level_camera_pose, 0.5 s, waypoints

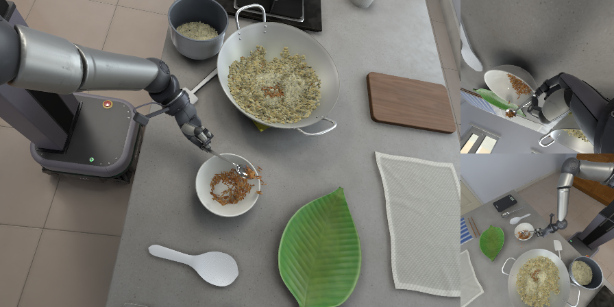R 48 590 239, 74 -2 -68, 12 99 9, 0, tips 14 32 90, 17 42 91, 5 38 52, -8 37 47. Camera 682, 14 92 36, 99 -15 0
R512648310574498432512599509000t500500500i500500500m500500500r500500500

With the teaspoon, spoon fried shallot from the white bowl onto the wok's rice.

R512647310574494433514599507000t503508496i501493496m500499501
